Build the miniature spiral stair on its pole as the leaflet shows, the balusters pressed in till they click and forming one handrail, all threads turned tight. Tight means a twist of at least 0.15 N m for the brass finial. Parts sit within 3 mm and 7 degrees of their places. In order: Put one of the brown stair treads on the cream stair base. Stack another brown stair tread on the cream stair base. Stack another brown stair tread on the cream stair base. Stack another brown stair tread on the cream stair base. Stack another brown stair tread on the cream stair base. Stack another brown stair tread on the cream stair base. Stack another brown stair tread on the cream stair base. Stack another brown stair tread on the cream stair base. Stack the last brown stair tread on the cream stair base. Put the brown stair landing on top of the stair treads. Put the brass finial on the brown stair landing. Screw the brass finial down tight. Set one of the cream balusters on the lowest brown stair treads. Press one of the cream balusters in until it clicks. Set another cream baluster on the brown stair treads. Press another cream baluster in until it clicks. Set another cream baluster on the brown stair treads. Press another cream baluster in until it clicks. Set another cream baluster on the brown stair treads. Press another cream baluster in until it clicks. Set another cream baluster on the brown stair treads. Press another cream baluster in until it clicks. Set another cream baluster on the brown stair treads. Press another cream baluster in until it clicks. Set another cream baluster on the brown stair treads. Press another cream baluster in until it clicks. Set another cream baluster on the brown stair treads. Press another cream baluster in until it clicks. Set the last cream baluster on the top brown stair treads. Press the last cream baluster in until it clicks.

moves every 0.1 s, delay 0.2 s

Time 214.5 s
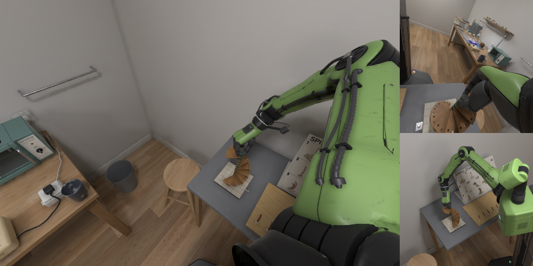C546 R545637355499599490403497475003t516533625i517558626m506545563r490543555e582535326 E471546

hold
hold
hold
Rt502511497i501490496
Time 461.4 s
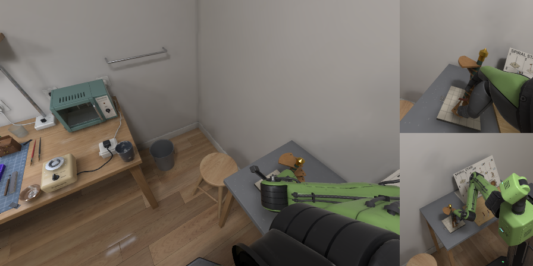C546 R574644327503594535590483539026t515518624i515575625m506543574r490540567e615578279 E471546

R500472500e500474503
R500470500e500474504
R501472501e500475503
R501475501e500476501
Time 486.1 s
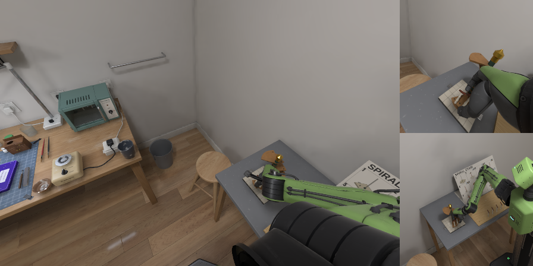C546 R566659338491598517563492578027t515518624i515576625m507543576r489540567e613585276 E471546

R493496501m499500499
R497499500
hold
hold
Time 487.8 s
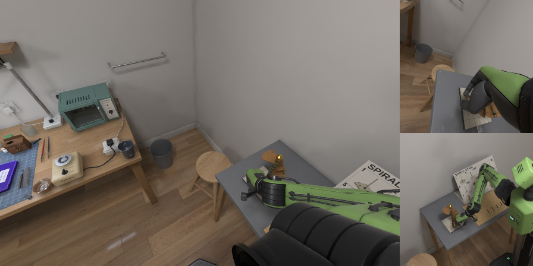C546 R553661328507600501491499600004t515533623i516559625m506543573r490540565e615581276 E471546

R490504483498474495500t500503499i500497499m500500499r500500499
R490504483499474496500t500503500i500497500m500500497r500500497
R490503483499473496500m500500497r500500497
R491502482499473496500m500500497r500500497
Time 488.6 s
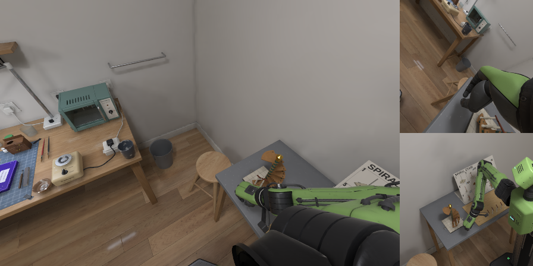C546 R545664313517598510422507562002t515534624i516559625m506543572r490540565e617574278 E471546

R498500496500494500500
hold
hold
hold
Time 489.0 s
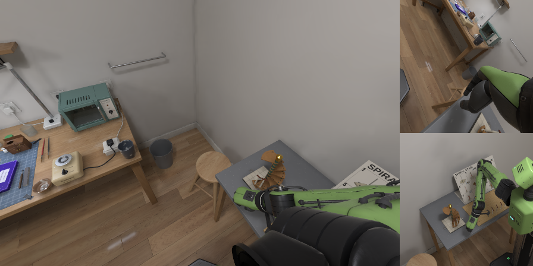C546 R544664311516598512416507553005t515532624i515561625m506544574r490540566e617573279 E471546

hold
hold
B500500497
B500500488
B500500474
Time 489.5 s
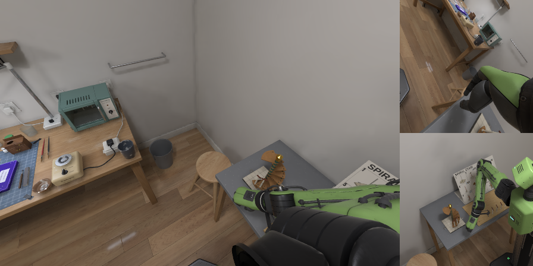C546 R544664311516598512416507554005t515532624i515561625m506544574r490540566e617573279 E471546

R500500499 B500500460
B500500448
B500500438
B500500431
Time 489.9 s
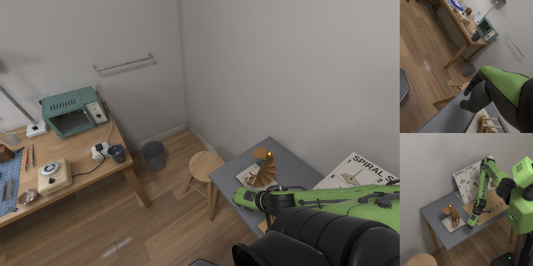C546 R544664311516598512416507554005t515532624i515561625m506544574r490540566e617573278 E471546

B500500426
B500500423
B500500423
B500500426
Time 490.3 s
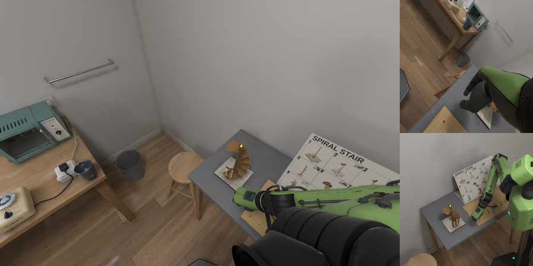C546 R544664311516598512416507554005t515532624i515561625m506544574r490540566e617573278 E471546

R500500500 B500500431
B500500439
B500500449
B500500461
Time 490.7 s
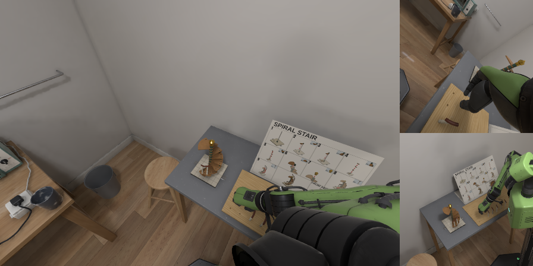C546 R544664311516598512416507554005t515532624i515561625m506544574r490540566e617573279 E471546

B500500474
B500500488
R499499500
hold
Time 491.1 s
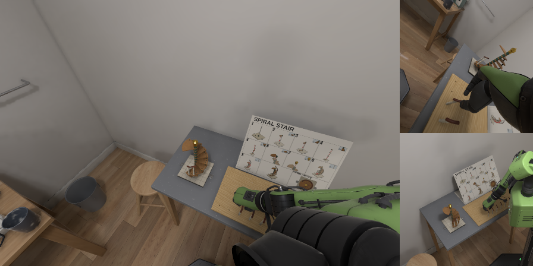C546 R544664311516598512416507554005t515532624i515561625m506544574r490540566e617573279 E471546

hold
hold
R501506499500499503500
R501512498501497506500
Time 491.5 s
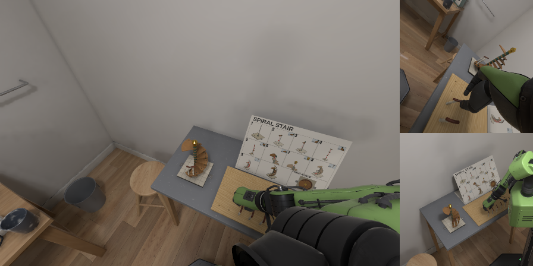C546 R544664311516598512416507553005t515532624i515561625m506544574r490540566e617573279 E471546

R502515498502497507500
R502514499503499507500
R501512500503500505500
R501510500503500504500
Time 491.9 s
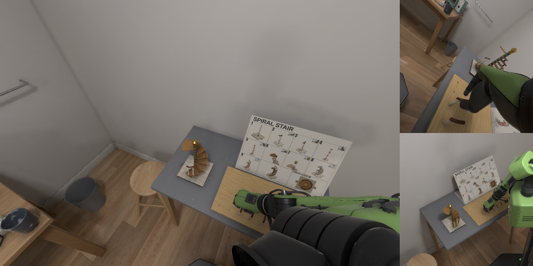C546 R544669310507599515414498551005t515532624i515561625m506544574r490540566e617578270 E471546

hold
hold
hold
R500501500500501501500
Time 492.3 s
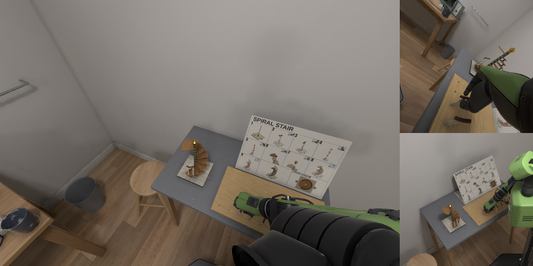C546 R545672311503598517414494551005t515532624i515561625m506544574r490540566e617582264 E471546

R500502499
hold
hold
hold
Rt500506500i500496500
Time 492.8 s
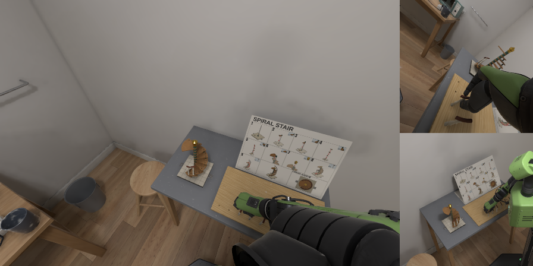C546 R545672310503598517415493552005t515532624i515561625m506544574r490540566e617582263 E471546

hold
Rt500506500
Rt500505500i500496500
Rt500505500i500496500
Rt500502499i500499499
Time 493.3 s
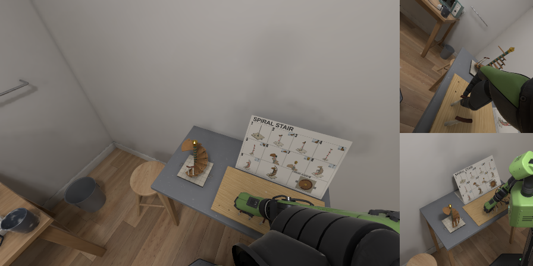C546 R545672310502598517415493552000t515538625i516558625m506544574r490540566e617582263 E471546

Rt501505498i501495498m500500499r500500499
Rt501507497i501494497m500500497r500500497
Ri501493498
Rm500500497r500500497
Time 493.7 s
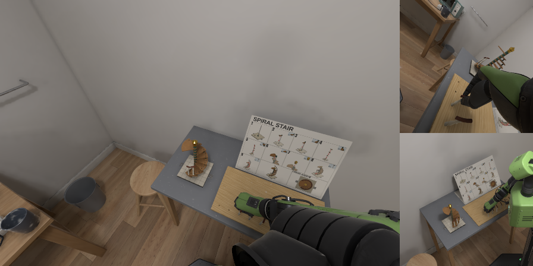C546 R545672310503598517415493552000t515539624i516556625m506544574r490540566e617582263 E471546

Rm500500497r500500497
Rm500500497
Rt501504499i501496499m500500497r500500497
R500498500t501503499i501497499m500500497r500501498
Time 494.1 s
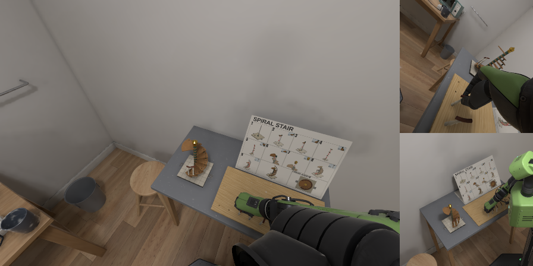C546 R545672310503598517415493552000t515540624i516556625m506544570r490540561e617582263 E471546

R500492500m500500498e500493499
R499483500i500497499r500501500e500484499
R499476500t500504499m500500501r500500501e500477503
R500472500e501472507
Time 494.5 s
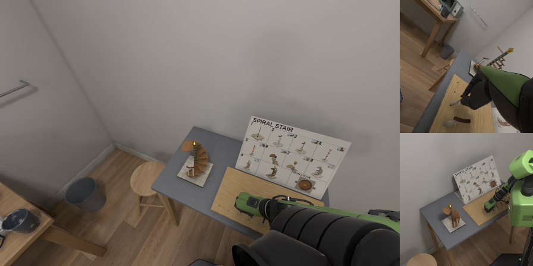C546 R544672310502598517415493552000t515539624i517556625m506544567r490541559e617582263 E471546

R501473500e501473506
R501474500e500475504
R502475499e500477501
R502479499e499481495
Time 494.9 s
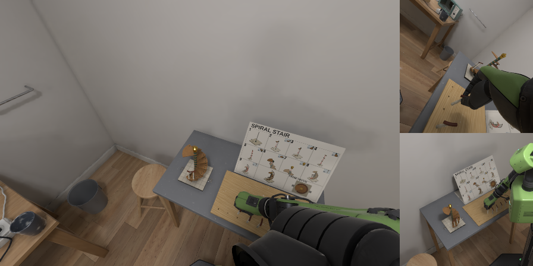C546 R544671311503599516414494551000t515539624i516556625m506544568r490541560e617581265 E471546

R501487499e499488490
Re499496493
hold
hold
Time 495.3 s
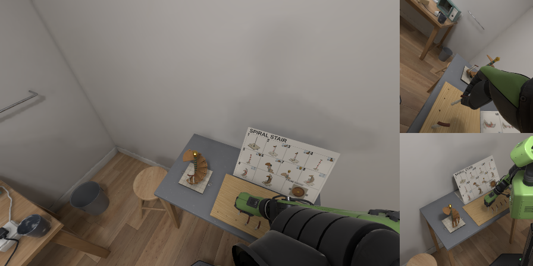C546 R545673310503598517415493552000t515539624i516556625m506544568r490541560e617583263 E471546

hold
hold
B500500502
B500500512
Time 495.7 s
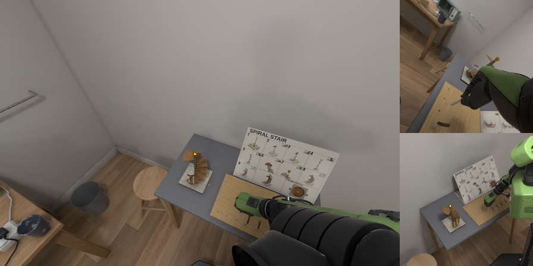C546 R545672310502598517415493552000t515539624i516556625m506544568r490541560e617583263 E471546

B500500528
B500500544
B500500557
R499499501 B500500566
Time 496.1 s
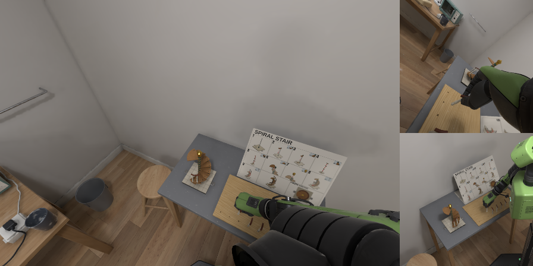C546 R544672311502598517415493552000t515539624i516556625m506544568r490541560e617583261 E471546

B500500571
B500500573
B500500572
B500500567
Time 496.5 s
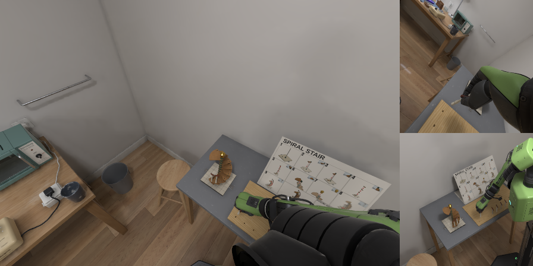C546 R545672311503598517415493552000t515539624i516556625m506544568r490541560e618582261 E471546

B500500558
B500500546
B500500531
B500500515
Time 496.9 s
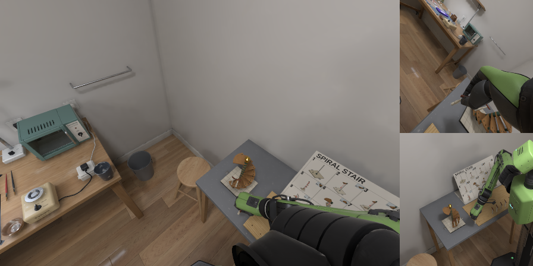C546 R545672310503598517415493552000t515539624i516556625m506544568r490541560e617582264 E471546

R501500499
hold
hold
hold
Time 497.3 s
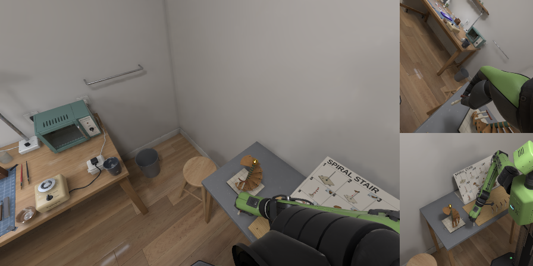C546 R545672311503599517415493552000t515539624i516556625m506544568r490541560e617582264 E471546

R502501508500506499500
R506502516499512498500
R510502525499519497500
R513501530499525496500
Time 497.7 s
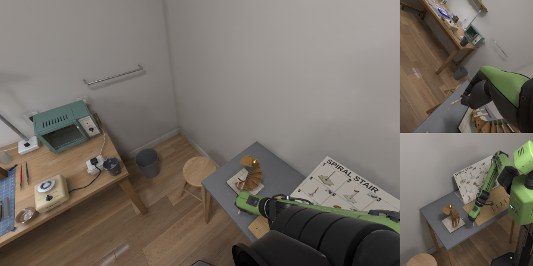C546 R546673314505599516419495559000t515539624i516556625m506544568r490541560e616584264 E471546

R514500532499528497500
R515499530500528498500
R514497528500528498500t501504499i501496499
R513496526501528499500t501505498i501495498m500500499
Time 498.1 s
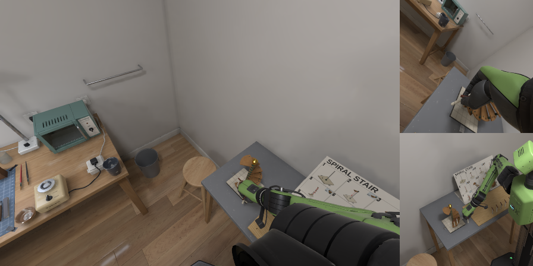C546 R552673326514598511447499585000t515539624i516556625m506544568r490541560e613590265 E471546

R512495524501528500500t501506498i501494498r500500499
R511493522502528501500t501507498i501493498m500500498r500501498
R511492520502528501500i501494498m500500498
R511491518502528501500m500500498r500501498
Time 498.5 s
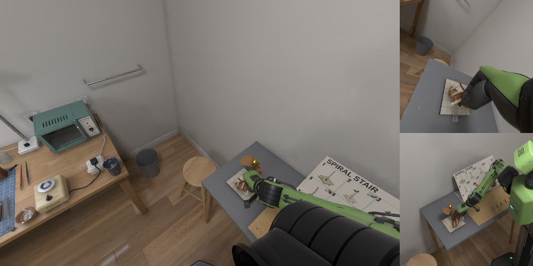C546 R559670337517598504490497600000t515539624i516555625m506544567r490542559e609598266 E471546

R510491516502526502500
R508491513502524502500
R507493509502518501500t501505498i500495498
R505494505501512501500t501503499i500497499m500500501r500500501
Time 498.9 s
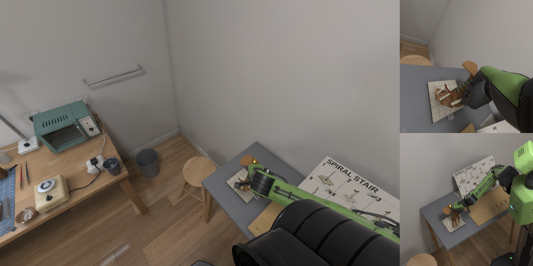C546 R562668342515599501524495597000t515540624i517555625m506544565r490542557e603605268 E471546

R503496503501506500500r500499502
R501498501t501504499m500500502
Rr500499502
hold
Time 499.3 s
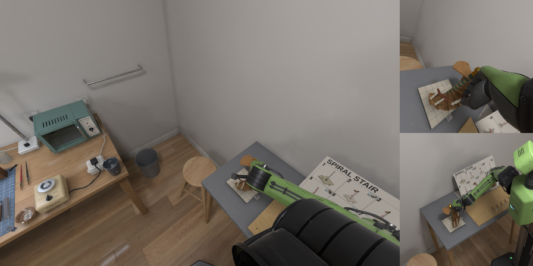C546 R563666343515599501535494594000t516539624i516556625m506544566r490542559e602607269 E471546

R500500500
R500505500e500505500
R500513500e500513500
R500520500e500520500
R500522500e500522500
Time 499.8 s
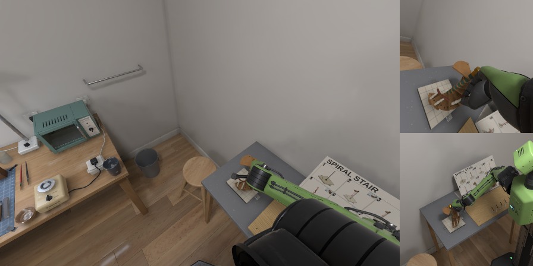C546 R563666343515599501535494594000t516539624i516556625m506544567r490541560e602608270 E471546

R499519499e500519500
R499511499
Rt499502499m500500501
Rt499502500
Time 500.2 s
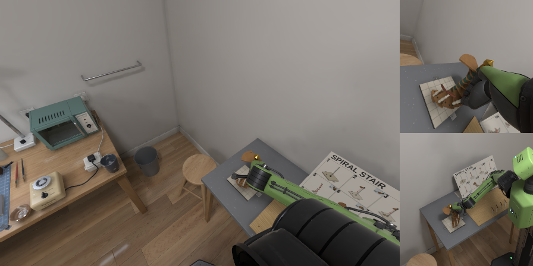C546 R563666343515599501535494594000t516541624i516554624m506544567r490541560e602607269 E471546

hold
R499500501t500501500
hold
Rt500502499
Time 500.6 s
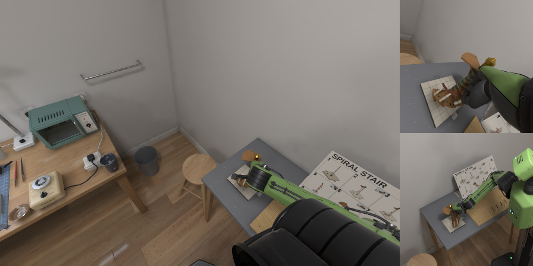C546 R563666343515599501535494594000t515543624i517553624m506544568r490541560e602607269 E471546

hold
hold
Rt500500501i500500501m500499506r500499506
Ri500499501
Ri500498501
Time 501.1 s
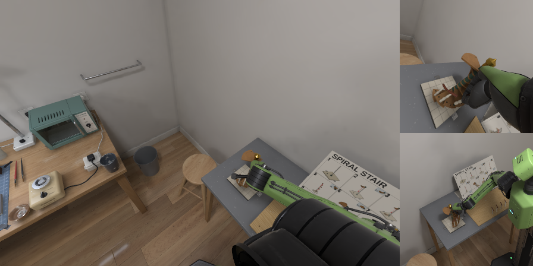C546 R563666343515599501535494594000t515543623i516554624m507544568r490541560e602607269 E471546

R499499499t500501500i500498500
R499498499t501507498i501494498m500500499r500500499
R499498499t501508497i501493497m500500497r500500497
Rt501508497i501493497
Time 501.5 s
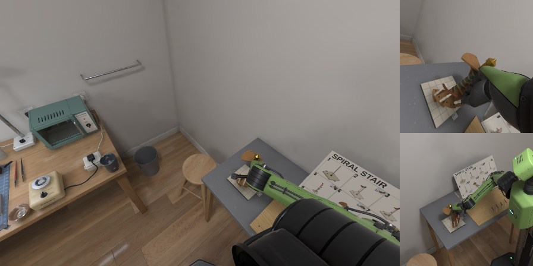C546 R563666343515599501535494594000t515542625i516553626m506543574r490540566e602607269 E471546

Rm500500497r500500497
Rm500500497r500500497
Rm500500497
R499500500m500500497r500500497
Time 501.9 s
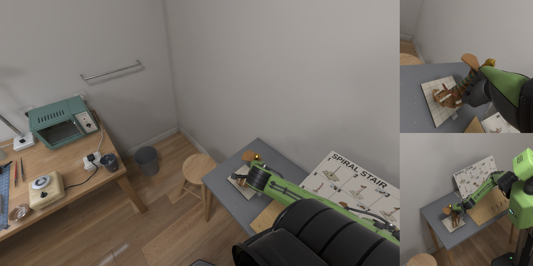C546 R563666343515599501535494594000t515543624i516553625m507543570r490540562e602607269 E471546

Rm500500497r500501497
R499500500m500500497
Rm500501498
Rm500501498r500501499
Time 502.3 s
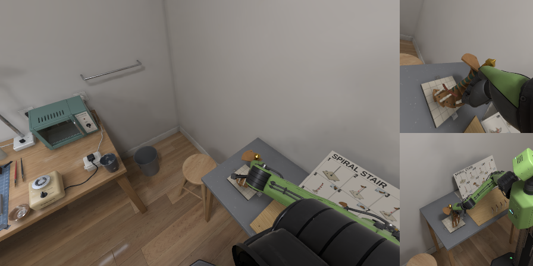C546 R563666343515599501535494594000t515543624i516553625m507543567r490541559e602607269 E471546

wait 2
R499502500e500503500
R499507500e500507500
R500508500e500508500
R500505500
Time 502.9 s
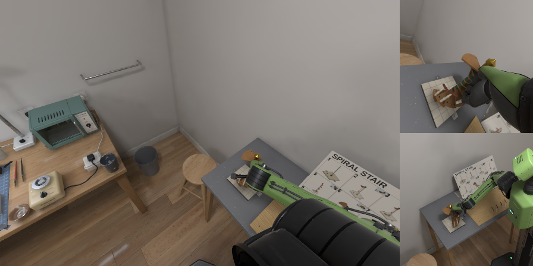C546 R562666343515599501535494594000t515543624i516553625m507544564r490542558e602608270 E471546

hold
R500499500
hold
hold
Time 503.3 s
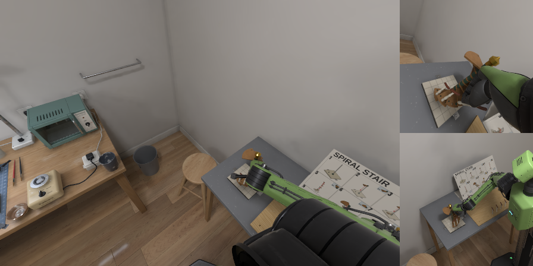C546 R562666343515599501535494594000t515543624i516553625m507544564r490542558e601607269 E471546

hold
hold
Rt501506498i501494498
Rt501504498i501496498m500500501
